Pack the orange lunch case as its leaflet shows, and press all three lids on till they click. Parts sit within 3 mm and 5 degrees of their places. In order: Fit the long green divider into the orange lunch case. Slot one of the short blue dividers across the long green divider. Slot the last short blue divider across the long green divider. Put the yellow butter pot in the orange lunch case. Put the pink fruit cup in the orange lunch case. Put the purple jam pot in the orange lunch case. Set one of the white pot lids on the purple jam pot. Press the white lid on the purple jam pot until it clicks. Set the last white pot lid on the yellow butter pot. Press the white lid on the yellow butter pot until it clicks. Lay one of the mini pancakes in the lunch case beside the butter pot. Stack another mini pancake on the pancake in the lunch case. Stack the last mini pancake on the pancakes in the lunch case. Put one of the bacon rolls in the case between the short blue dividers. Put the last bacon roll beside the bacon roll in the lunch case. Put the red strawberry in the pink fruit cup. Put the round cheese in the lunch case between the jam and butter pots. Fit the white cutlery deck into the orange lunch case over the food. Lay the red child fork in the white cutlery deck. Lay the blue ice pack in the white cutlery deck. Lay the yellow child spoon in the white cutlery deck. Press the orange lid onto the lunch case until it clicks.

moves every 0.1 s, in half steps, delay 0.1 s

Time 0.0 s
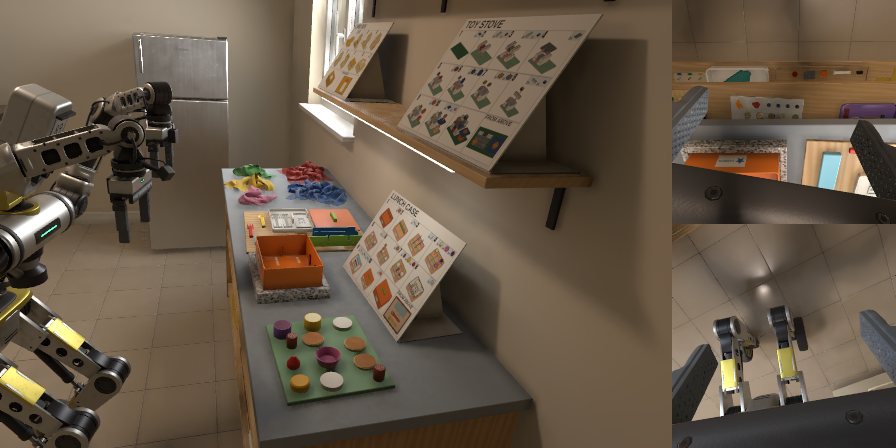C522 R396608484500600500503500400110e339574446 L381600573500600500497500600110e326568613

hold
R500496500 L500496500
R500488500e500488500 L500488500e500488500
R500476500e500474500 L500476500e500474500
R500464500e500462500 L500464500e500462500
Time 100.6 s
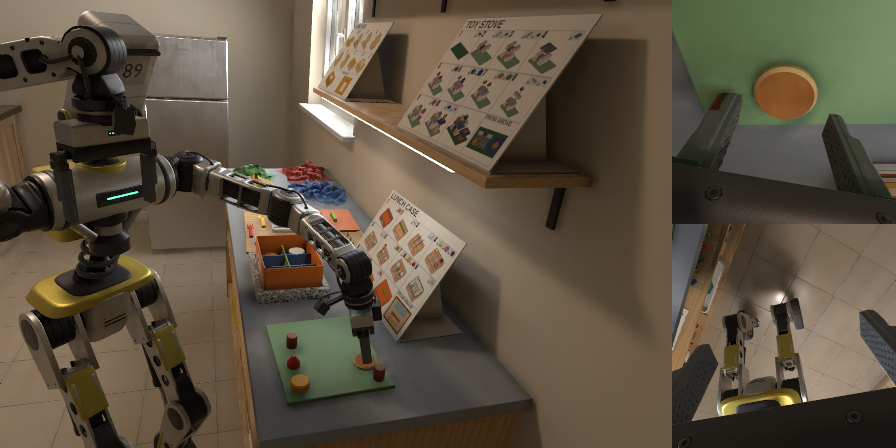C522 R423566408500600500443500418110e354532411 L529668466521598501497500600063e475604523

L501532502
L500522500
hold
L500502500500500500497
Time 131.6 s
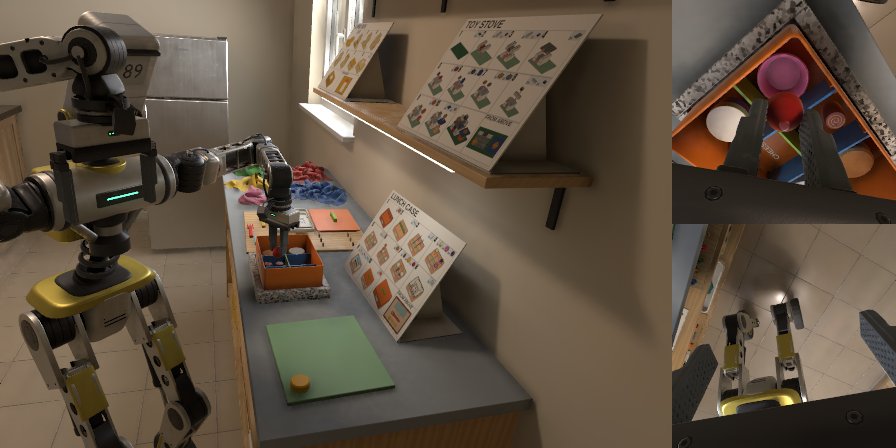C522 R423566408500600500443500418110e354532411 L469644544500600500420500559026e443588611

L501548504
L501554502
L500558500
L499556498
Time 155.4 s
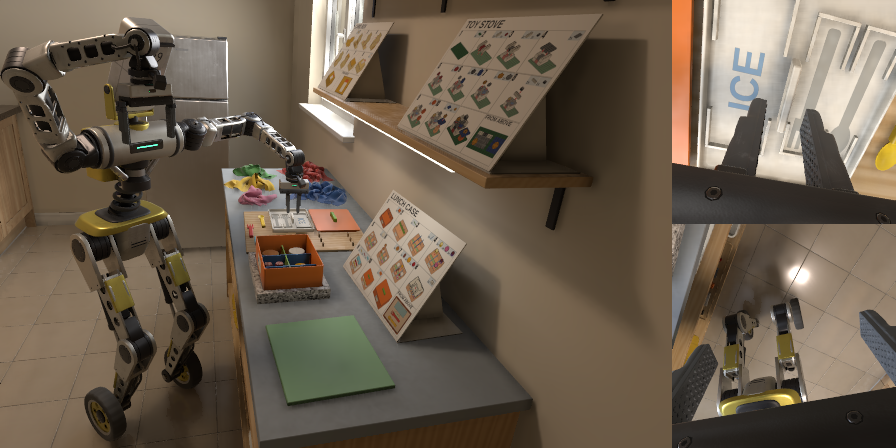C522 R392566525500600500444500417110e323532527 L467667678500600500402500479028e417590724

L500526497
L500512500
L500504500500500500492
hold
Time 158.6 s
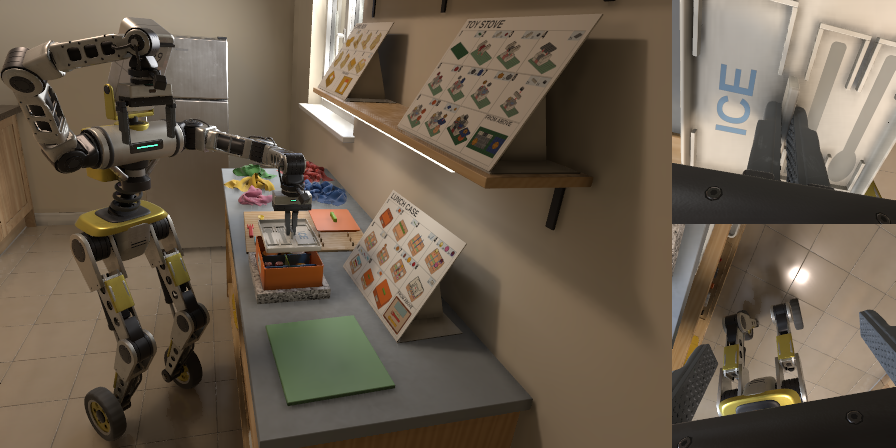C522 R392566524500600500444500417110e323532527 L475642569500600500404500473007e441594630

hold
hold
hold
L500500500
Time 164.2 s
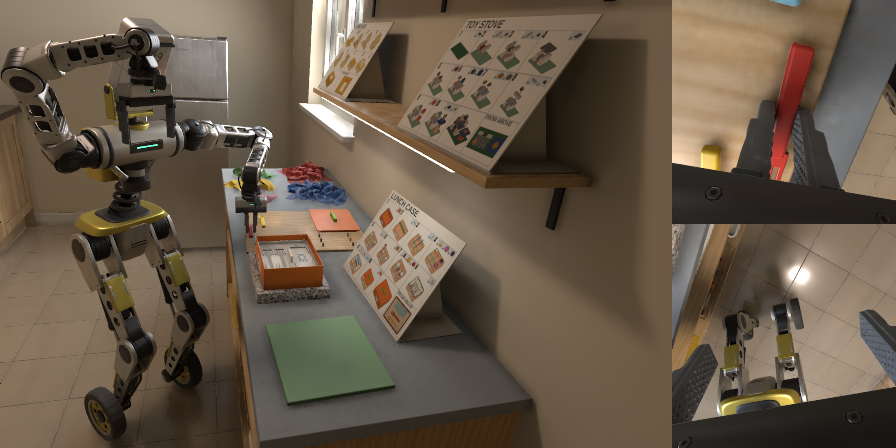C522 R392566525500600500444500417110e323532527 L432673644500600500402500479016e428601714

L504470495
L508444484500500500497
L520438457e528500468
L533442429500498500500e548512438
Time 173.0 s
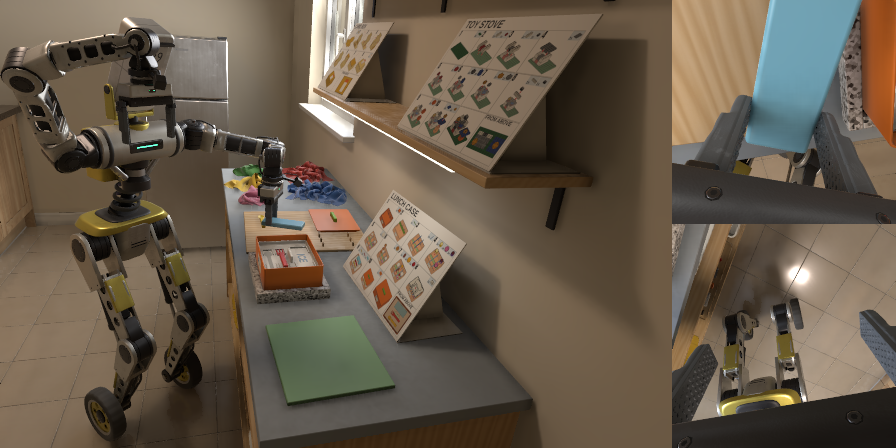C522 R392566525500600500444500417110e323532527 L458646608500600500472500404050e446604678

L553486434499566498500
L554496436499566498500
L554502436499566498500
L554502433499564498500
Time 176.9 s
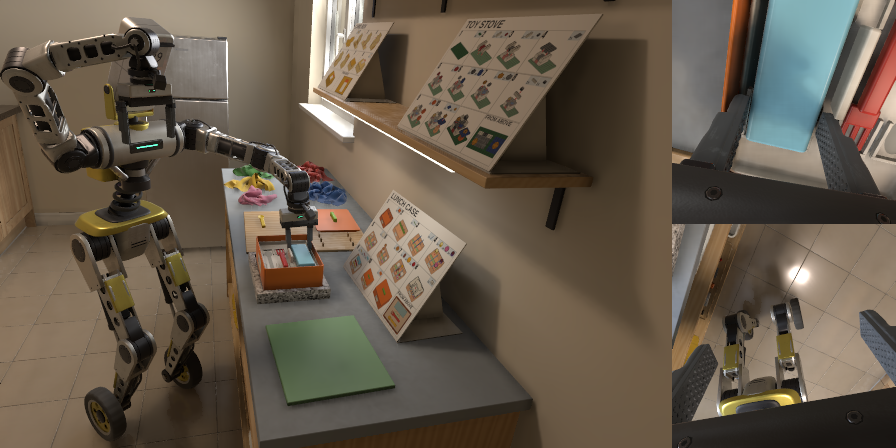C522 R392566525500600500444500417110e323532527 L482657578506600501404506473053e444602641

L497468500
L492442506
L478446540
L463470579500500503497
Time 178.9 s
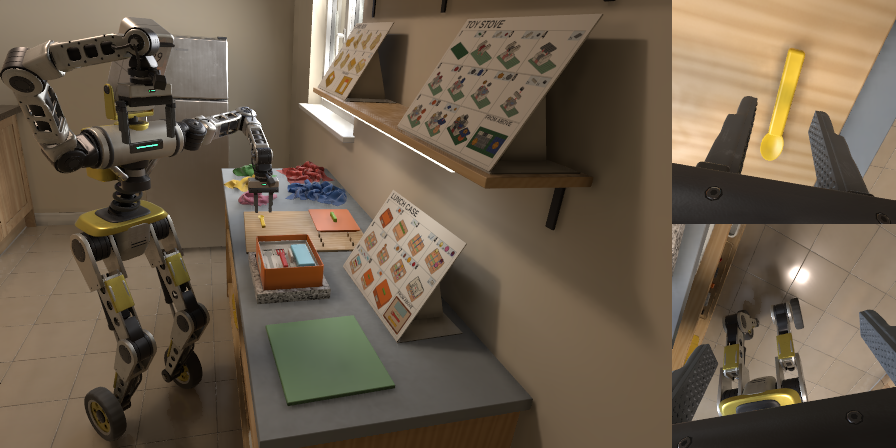C522 R392566525500600500444500417110e323532527 L438662669500600500403501475042e407583730

hold
hold
L500518500500498500495
L500538500
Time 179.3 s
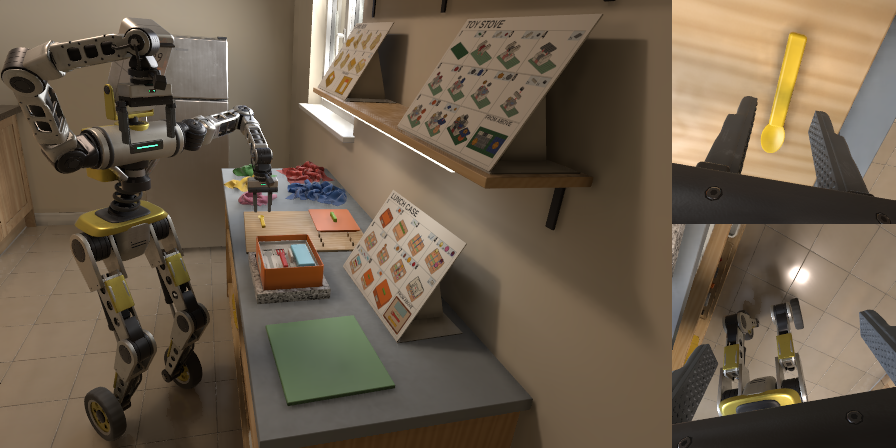C522 R392566525500600500444500417110e323532527 L438662670500600500403501475042e407584730

L502544499500500500495
L502542499500500500495
L502532499500500500496
L500520500
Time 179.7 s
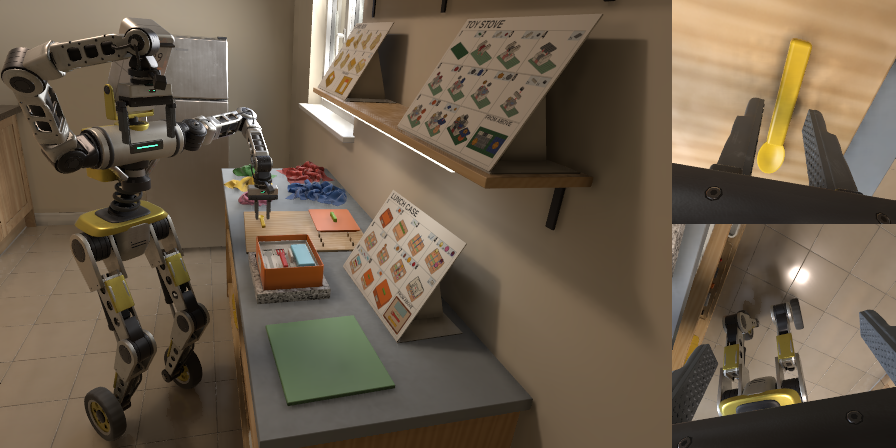C522 R392566525500600500444500417110e323532527 L438671670500600500403500474031e411586728

L501510502
L500504500500500500495
hold
L500498500500500500495
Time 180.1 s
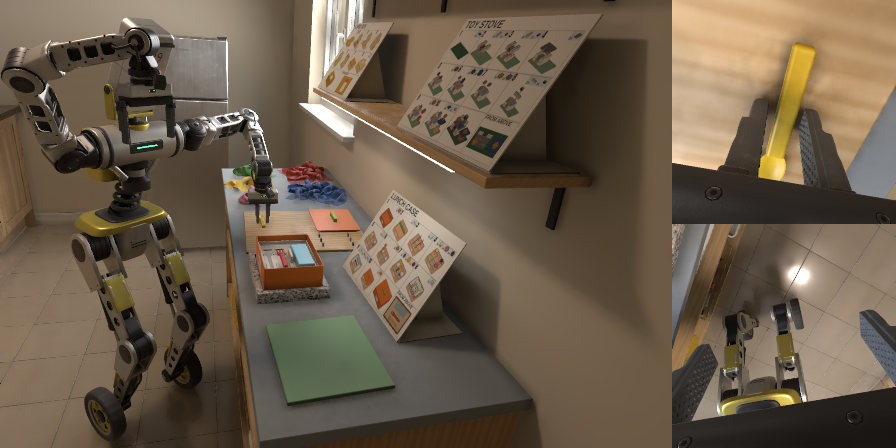C522 R392566525500600500444500417110e323532527 L438673670500600500403500474026e411586728

hold
L500500500500500500495
hold
L499496498500500500497
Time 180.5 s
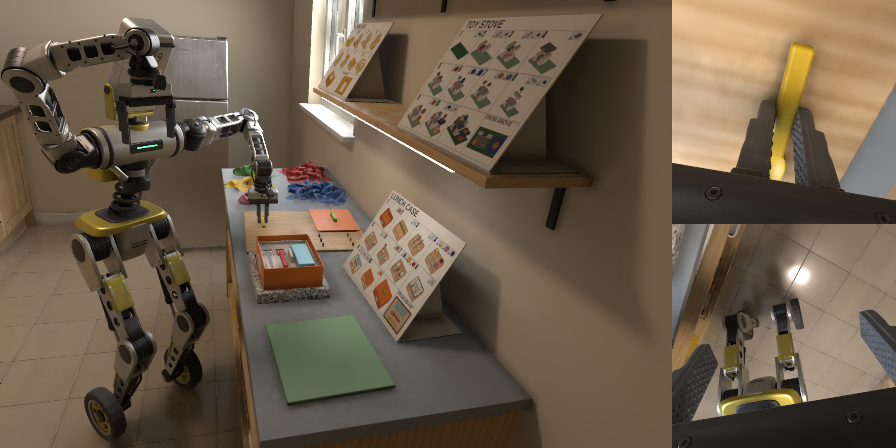C522 R392566525500600500444500417110e323532527 L438673670500600500403500474016e411586728

L501468492
L506442478500500500497
L513440445
L519452410
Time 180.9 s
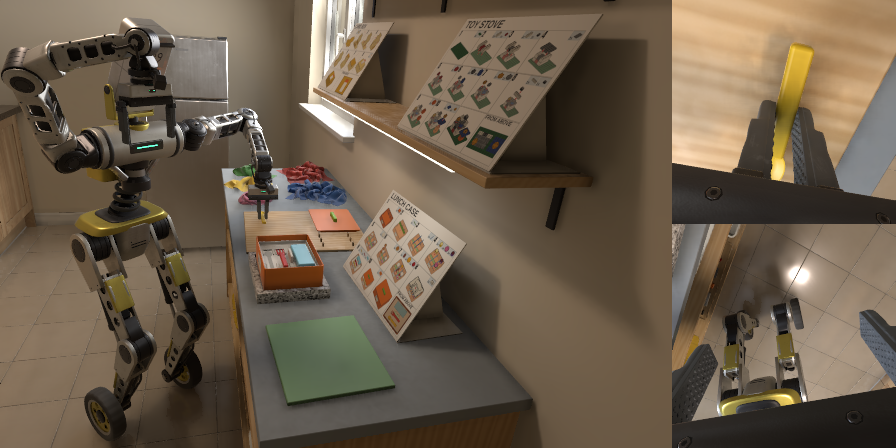C522 R392566525500600500444500417110e323532527 L439665666500600500403500474015e413587727

L523462389
L523468383
L523470383e585542407
L523472383e576532396
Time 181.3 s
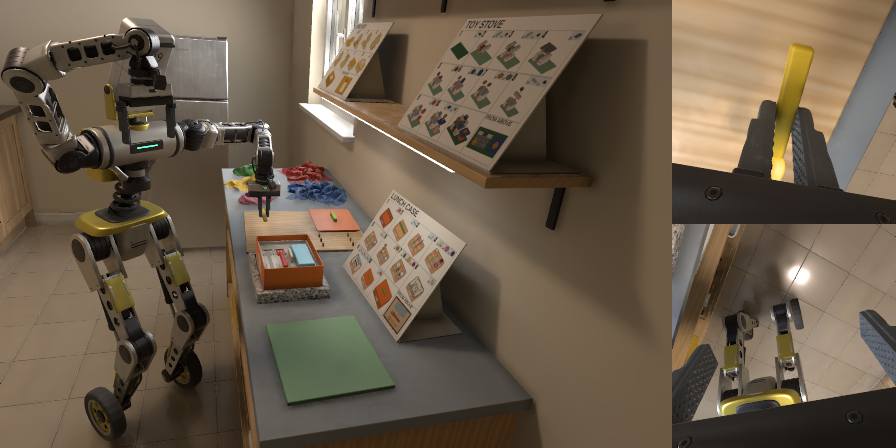C522 R392566525500600500444500417110e323532527 L444657642500600500403500474015e432599710

L523472383e567520387
L523472383e554518387
L523470383e543510383
L522472382
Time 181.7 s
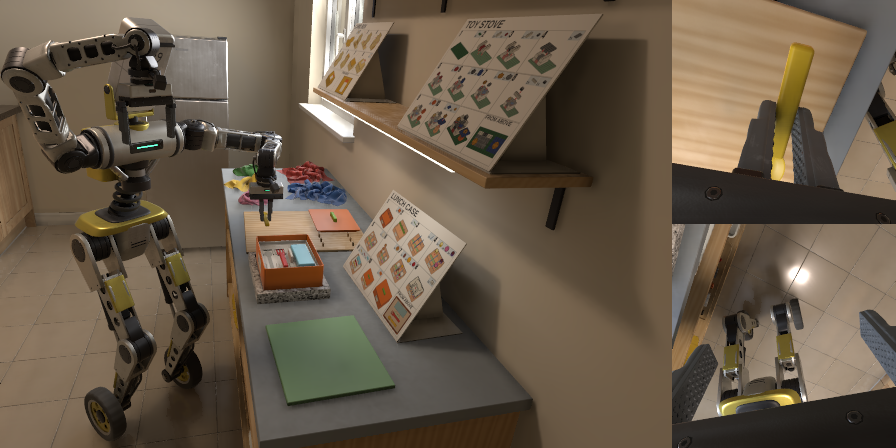C522 R392566525500600500444500417110e323531527 L449651617500600501403500474015e445602685

L524478380499498498500
L524486380
L524494380
L525498379
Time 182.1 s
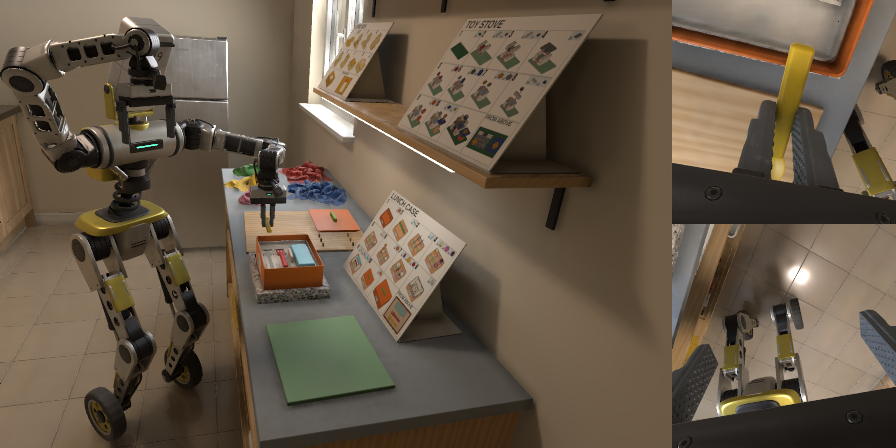C522 R392566525500600500444500417110e323531527 L455646591500600501404500473015e448602658

L525500379
L525502385
L520502406
L514502431
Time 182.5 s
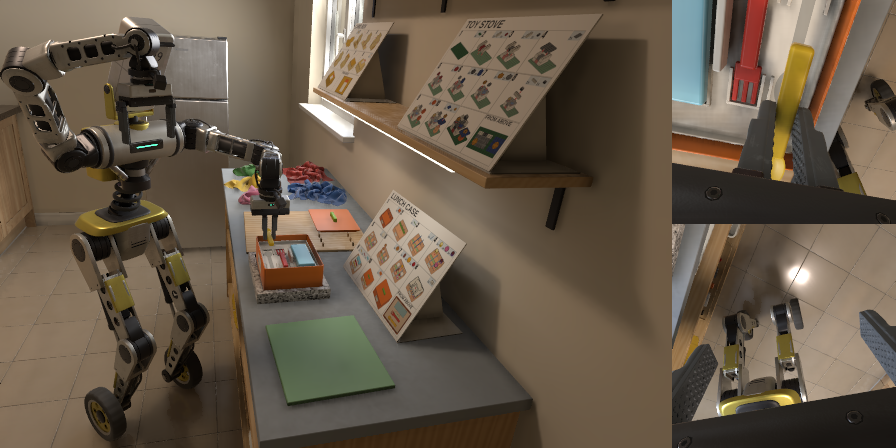C522 R392566524500600500444500417110e323531527 L460646566500600501404500473015e442598633

L509500463
hold
hold
hold
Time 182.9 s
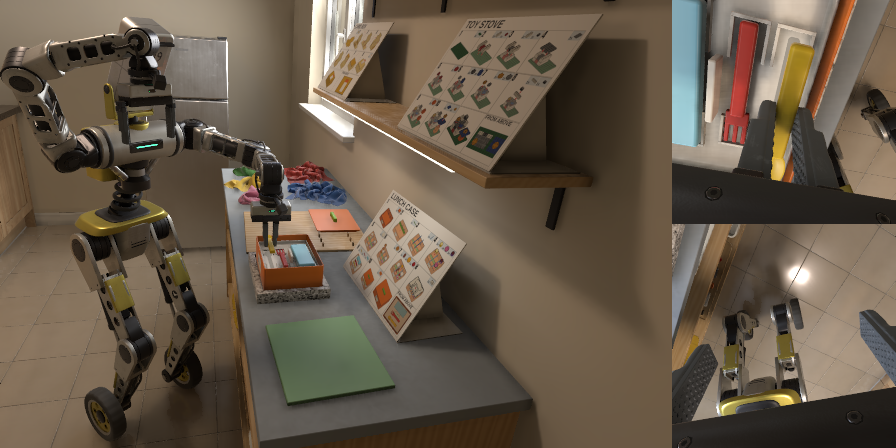C522 R392566525500600500444500417110e323531527 L461646559500600500404500473015e439597628

L503522500504500502500
L503542500510500503500
L501546502510500503500
L501536502507500502500
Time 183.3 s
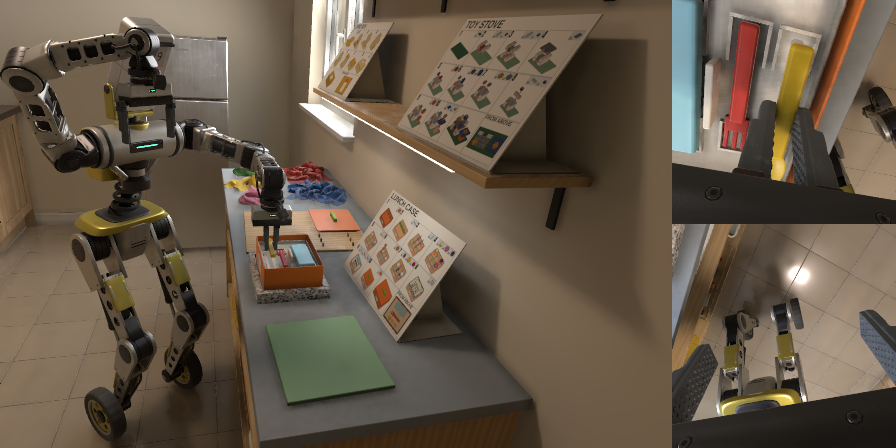C522 R392566525500600500444500417110e323531527 L462652559499600505404500473015e437600624

L503524500503500500500
L502518499
L500514497496500498500
L500512497493500498500
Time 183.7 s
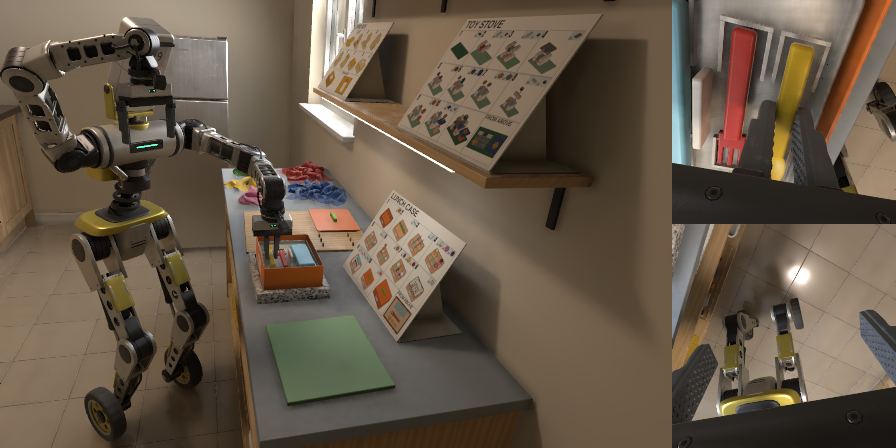C522 R392566525500600500444500417110e323531527 L462657559498600506404500473015e436601623

L500508500490500497500
L500506500490500497500
hold
hold
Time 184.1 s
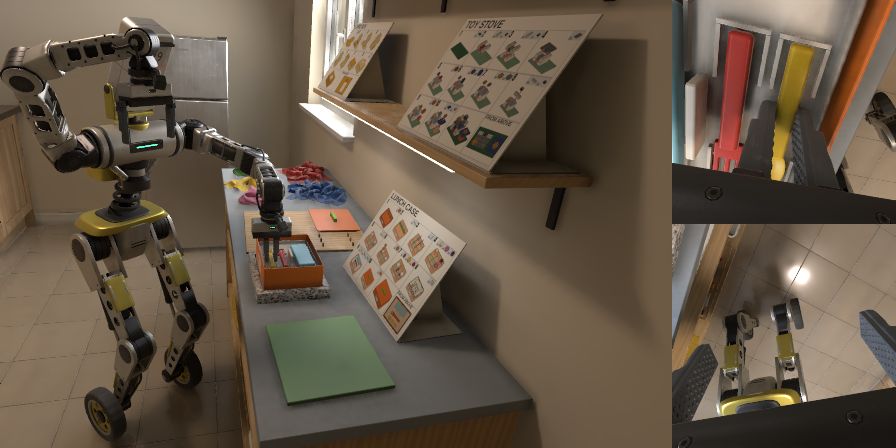C522 R392566525500600500444500417110e323531527 L462659559500600500404500473015e438603627

hold
L500500500500500500504
hold
L500484500
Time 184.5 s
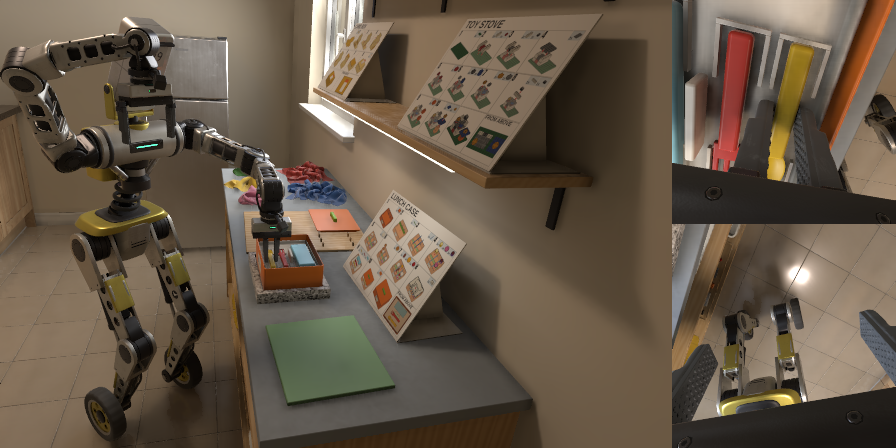C522 R392566525500600500444500417110e323531527 L462659559500600500404500473019e438603627

L500454500
L505432514
L513430536
L526454566
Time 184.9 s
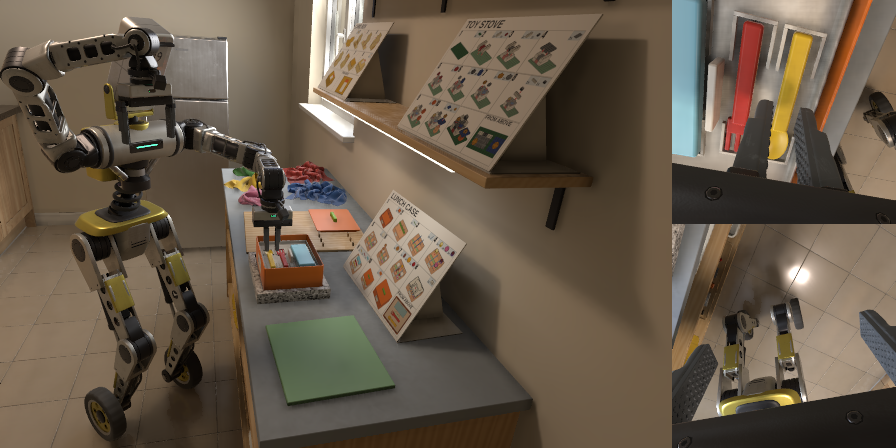C522 R392566524500600500444500417110e323531527 L463647563501600500404501473019e441598631

L536486596501502502500
L543508614501502502522
L545516620
L543516618500502500500
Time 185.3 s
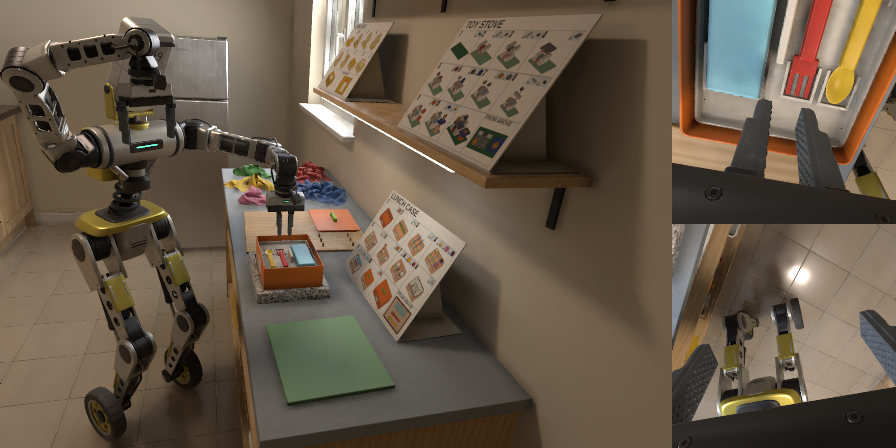C522 R392566525500600500444500417110e323531527 L472646586500600500403500474041e448599653

L543516618
L543516618500502500500
L543516618
L545514617501502502500
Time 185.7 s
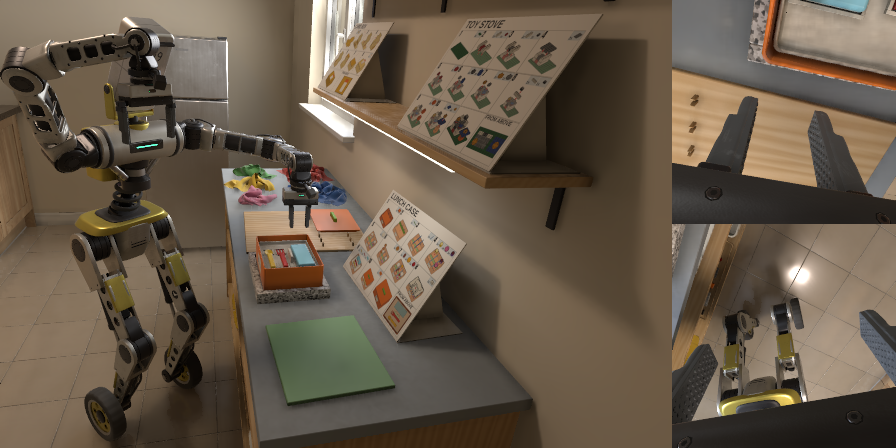C522 R392566525500600500444500417110e323531527 L481650611501600500403501476041e447600675

L545514617
L543516618500502500500
L543514618
L545514617500502500500
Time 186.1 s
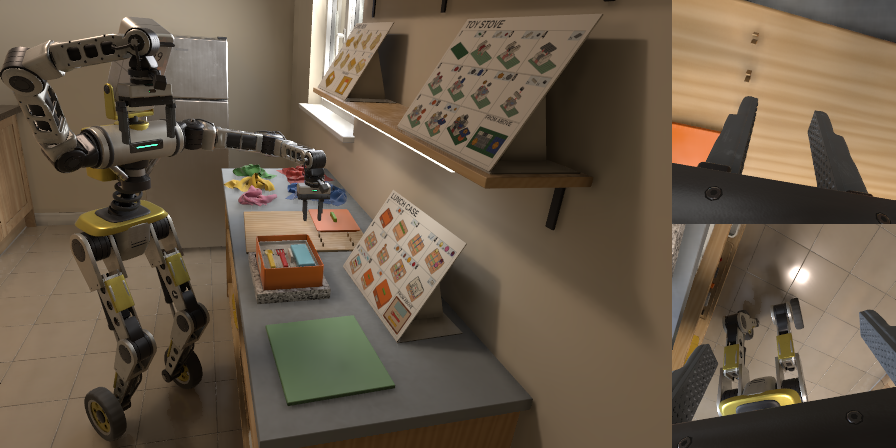C522 R392566525500600500444500417110e323531527 L490653637500600500403500477041e443600691

L545514617
L543516618
L543516618502502499500
L545514617
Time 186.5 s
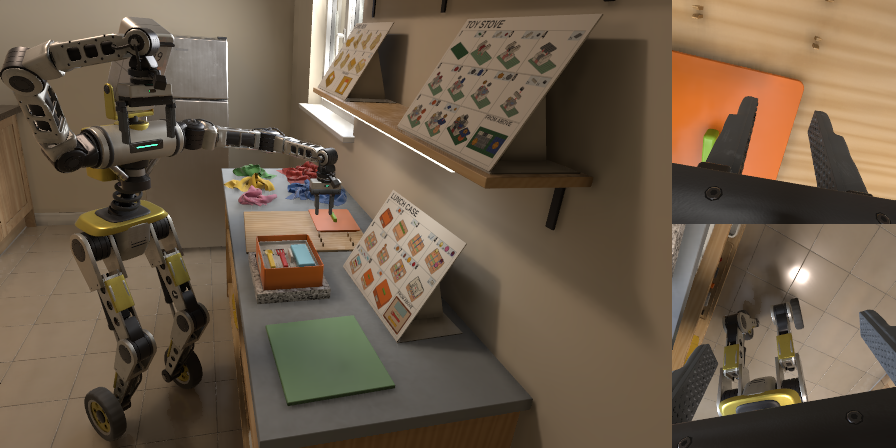C522 R392566525500600500444500417110e323531527 L500656663500600500402500478041e438599701

L545514617500502500500
L538514605
L531512582
L520506552502502499500
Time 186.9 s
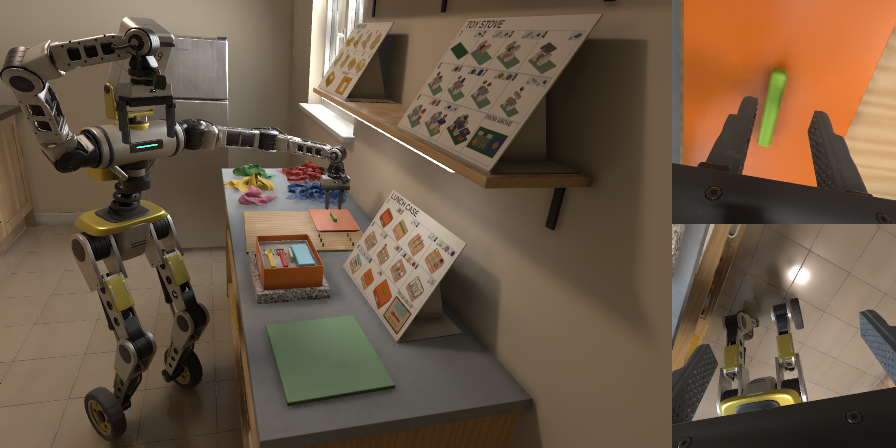C522 R392566525500600500444500417110e323531527 L508659685500600499402500479041e438599701

L509502521
L502500503
hold
hold
hold
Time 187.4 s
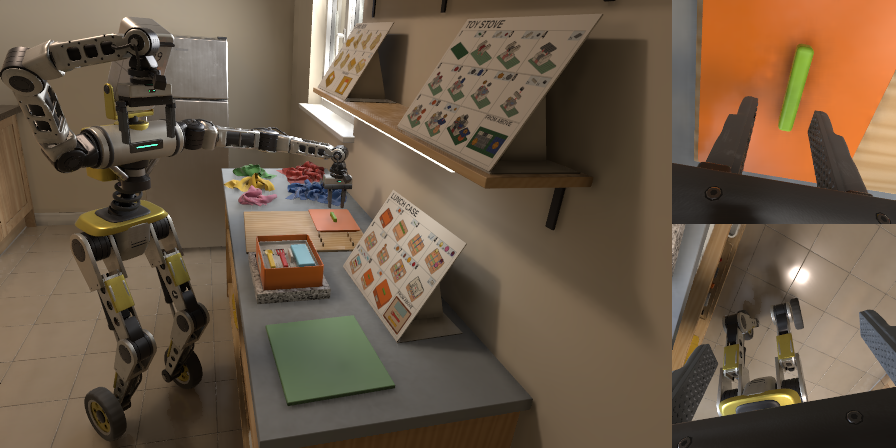C522 R392566525500600500444500417110e323531527 L509659688500600500402500480041e438599701

hold
L500498497
hold
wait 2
L492516493500498500496
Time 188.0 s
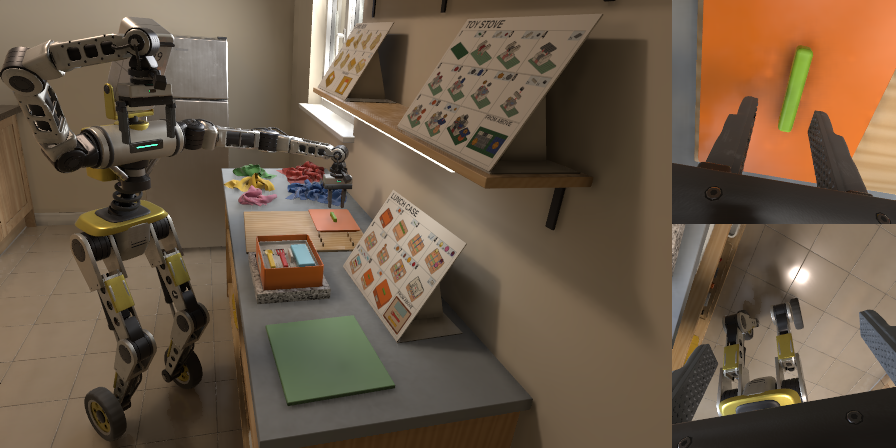C522 R392566525500600500444500417110e323531527 L509659688500600500402500480041e438599701

L487534490
L489544493
L496544498
L500538500
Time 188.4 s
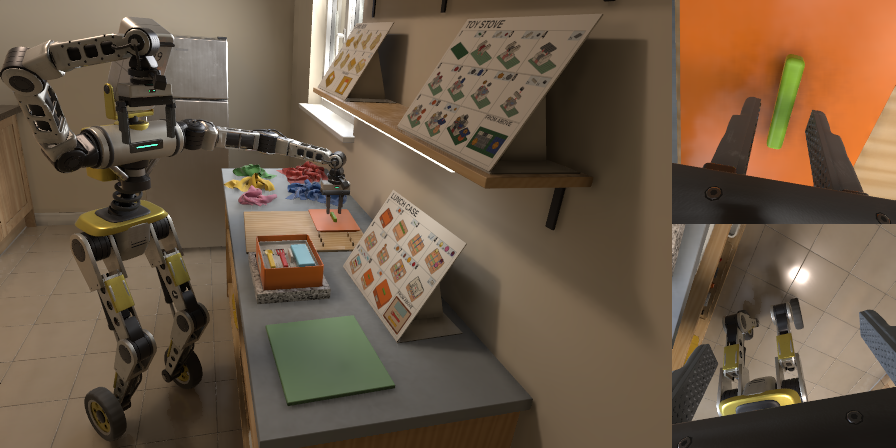C522 R392566525500600500444500417110e323531527 L507667686500600500402500479037e438602701

L500526500
L500512500
L500504500500500500464
hold
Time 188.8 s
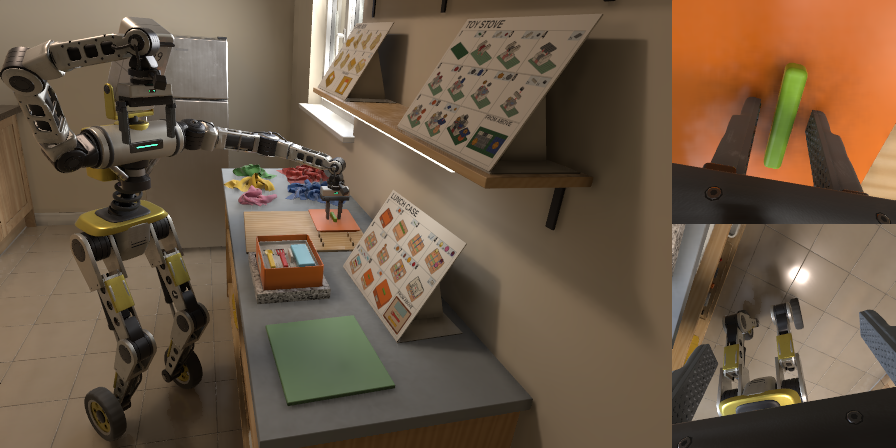C522 R392566525500600500444500417110e323531527 L507671686500600500402500479016e438603700

hold
hold
L500496500
L499468493
L494440479
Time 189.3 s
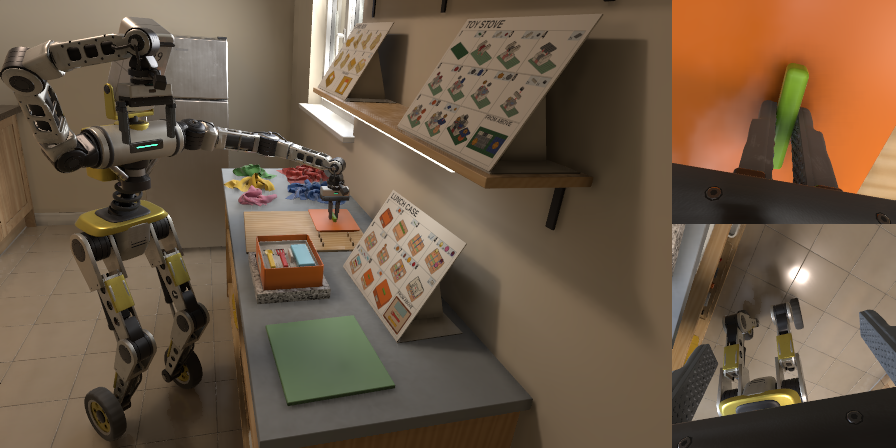C522 R392566525500600500444500417110e323531527 L507669686500600500402500479014e438602701

L484434444
L475442413
L471454394500498500500
L467462386
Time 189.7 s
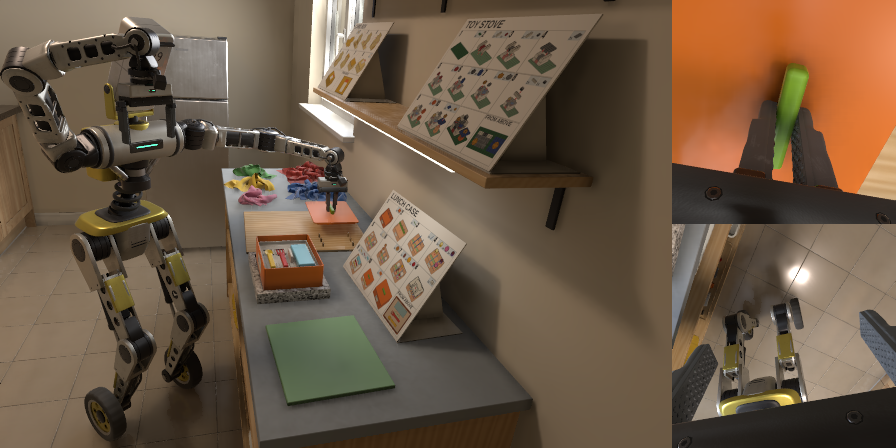C522 R392566525500600500444500417110e323531527 L503656669501600500402501478014e438599701

L466466385
L467466386
L467466386498498501500e525492450
L469466385
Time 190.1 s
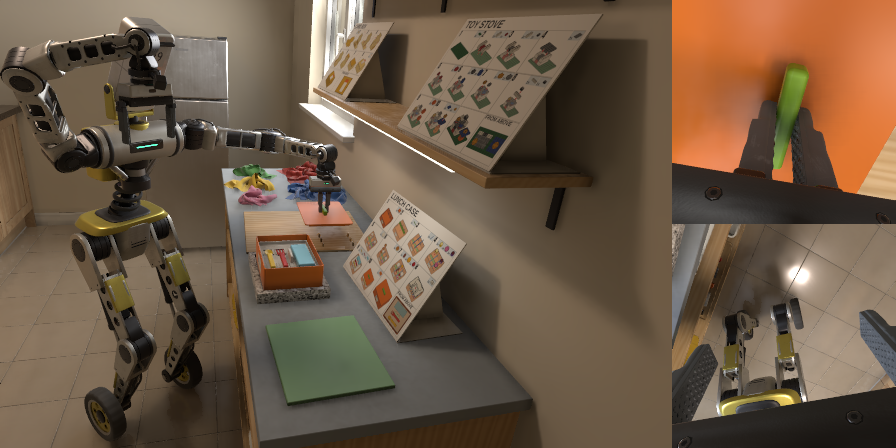C522 R392566525500600500444500417110e323532527 L496649644500600500403500477014e442598693

L467466386500498500500
L466468385
L468472383
L468482383498498501500
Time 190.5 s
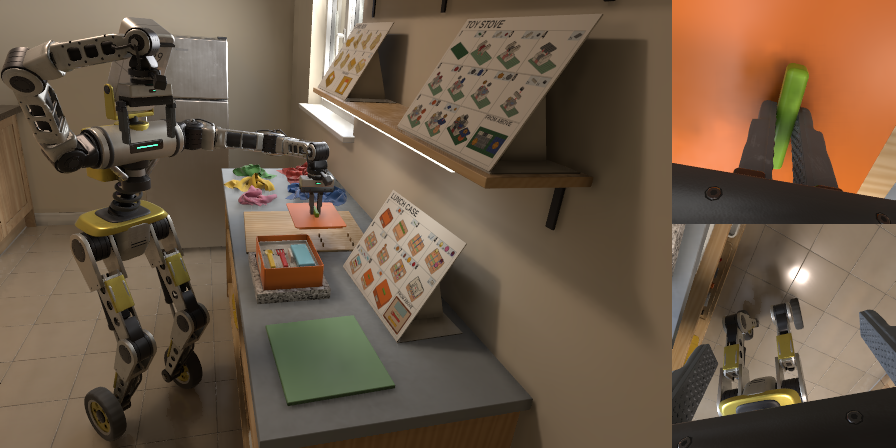C522 R392566525500600500444500417110e323532527 L489642619500600500403500476014e447597677

L467490382
L467496382
L467498382
L467498382500498500500
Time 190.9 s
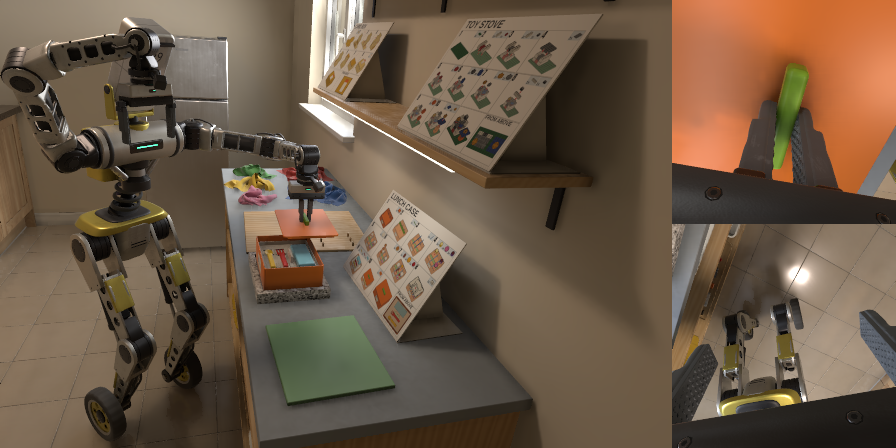C522 R392566525500600500444500417110e323532527 L482641593500600500403500475014e448597656

L465500383
L467498386499498498500
L473498407
L480498432
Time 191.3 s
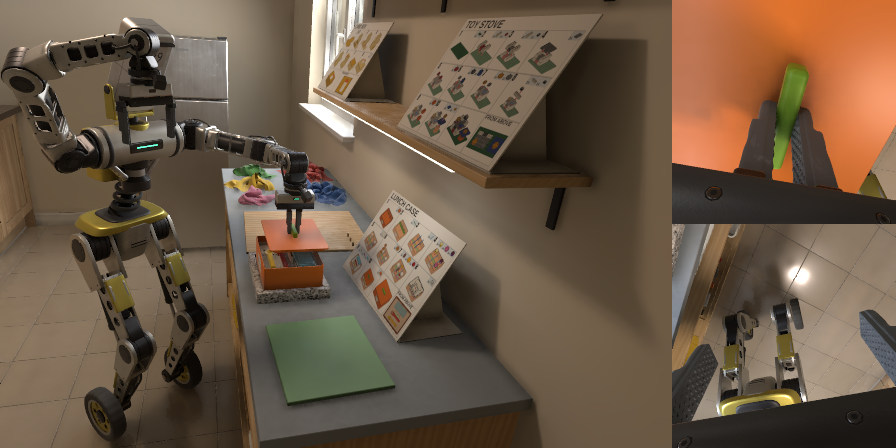C522 R392566524500600500444500417110e323532527 L475641570500600500404500473014e442594633

L490498465
L497498490500500500500
hold
L500500500
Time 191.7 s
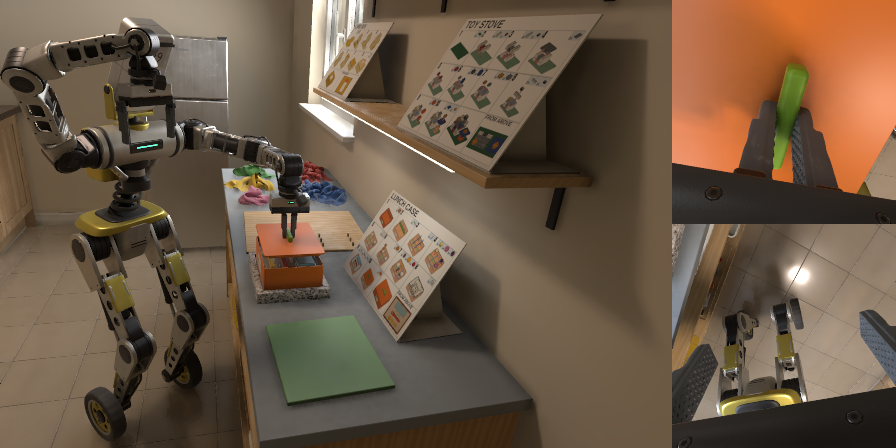C522 R392566525500600500444500417110e323532527 L474641565500600500404500473014e440594628

hold
hold
L501518502
L500538503
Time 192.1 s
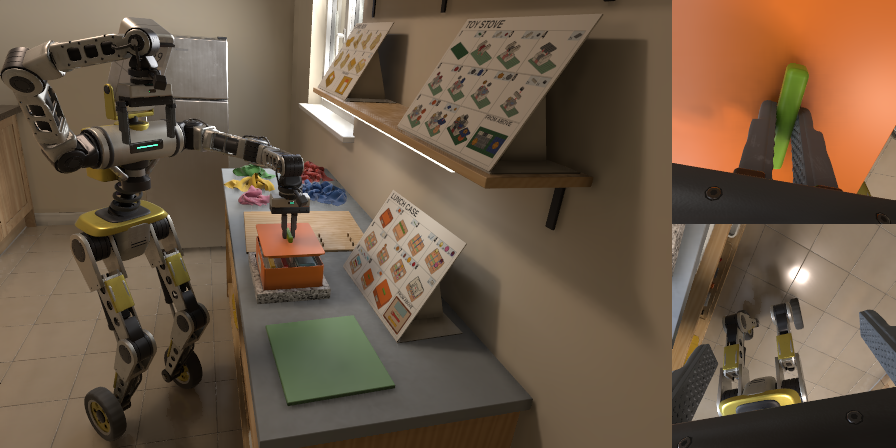C522 R392566525500600500444500417110e323532527 L474643565500600500404500473014e440594628

L500540503
L501528502
L501520502
L500518500
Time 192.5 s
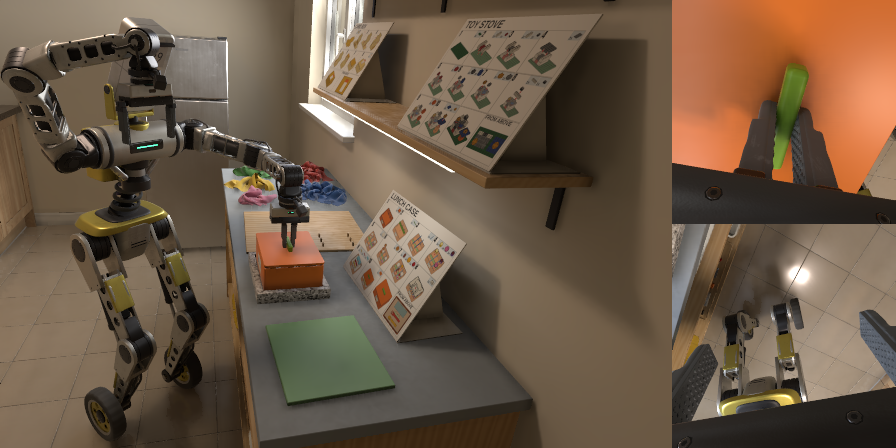C522 R392566525500600500444500417110e323532527 L474650565500600500404500473014e440598629

L500512500
hold
hold
L500516500
L500522500
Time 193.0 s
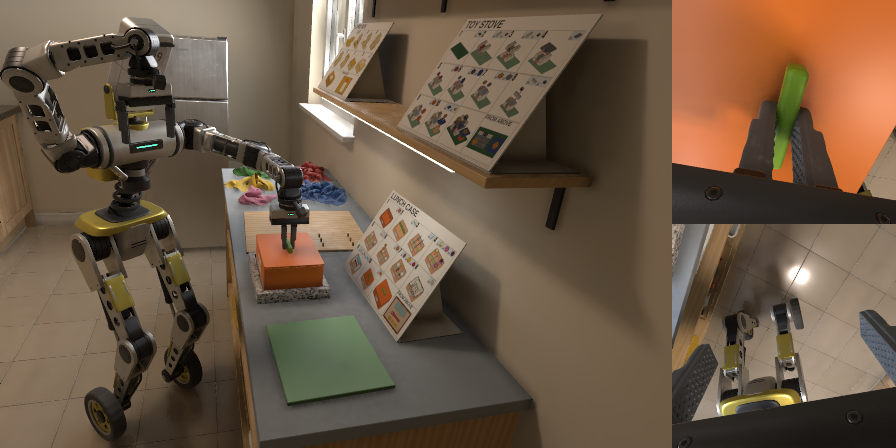C522 R392566525500600500444500417110e323532527 L474650565500600500404500473014e440598629

L500526500
L500532500
L500536500
L500538500
